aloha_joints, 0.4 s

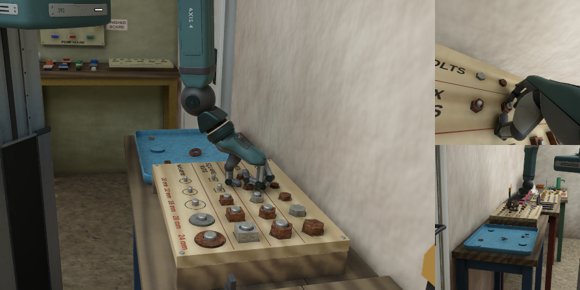R joints -4 77 100 -35 4, 574 56 72, 3 4 -100, 100 2 3, 17, tips 17 24 107, 17 68 107, 7 44 71. Torso joints 906. Base. Camera 817 -826 486, -32 89 -32, 93 36 5
[-0.075, 1.348, 1.737, -0.618, 0.070, 0.18, 0.017, 0.024, 0.107, 0.017, 0.068, 0.107, 0.007, 0.044, 0.071, 0.906, 0.000, 0.000, 0.000]

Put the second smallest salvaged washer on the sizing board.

[-0.077, 1.322, 1.763, -0.618, 0.071, 0.22, 0.016, 0.020, 0.106, 0.016, 0.073, 0.107, 0.007, 0.044, 0.074, 0.906, 0.000, 0.000, 0.000]
